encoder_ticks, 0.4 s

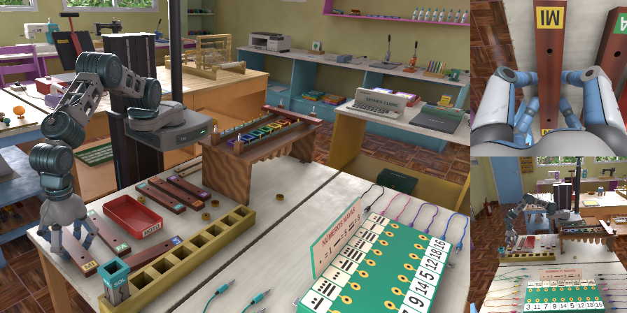R joints 70 -7 55 77 0 48 -104, 334 -574 17, 0 0 -100, 75 66 0, 52, tips 0 -34 156, 37 0 157, 0 37 157, -35 0 156. Torso joints 569. Base. Camera 1100 -846 642, -56 71 -44, 77 63 5
2843,1964,2668,2930,2049,2595,867,52,0,-34,156,37,0,157,0,37,157,-35,0,156,569,0,0,2048

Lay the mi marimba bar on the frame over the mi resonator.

2829,1947,2530,3059,2049,2603,899,37,0,-6,143,-5,0,134,0,-5,134,5,0,134,569,0,0,2048
